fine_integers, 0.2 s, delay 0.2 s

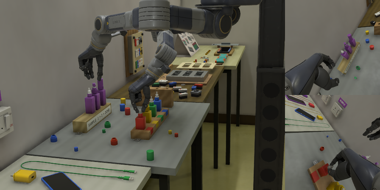R 369 199 109, 0 1 -100, 87 50 1, 1, tips 15 36 124, 16 58 125, 7 45 63, -10 43 55, -22 42 51. L 543 220 241, 0 -1 -100, -88 48 0, 39, tips 15 -20 125, 24 -74 125, 6 -74 125, -10 -40 66, -22 -39 60. Base. Camera -116 1641 576, 30 -92 -26, -95 -30 -4
36947,19920,10946,-15722,-27194,-114,59,1514,3556,12399,1584,5763,12534,663,4466,6292,-1012,4323,5546,-2185,4159,5083,54331,21973,24097,15991,-27003,71,3855,1533,-2014,12456,2371,-7372,12510,611,-7365,12506,-987,-4044,6589,-2155,-3949,5951,0,0,0

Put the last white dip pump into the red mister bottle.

35275,19304,15163,-14957,-27609,-103,687,1495,3085,12408,1474,6240,12553,659,4463,6275,-1026,4354,5519,-2112,4074,5155,54338,21959,24104,15995,-27005,56,3849,1527,-1967,12437,2368,-7392,12502,613,-7284,12536,-989,-4048,6563,-2109,-3956,5890,14,1,0
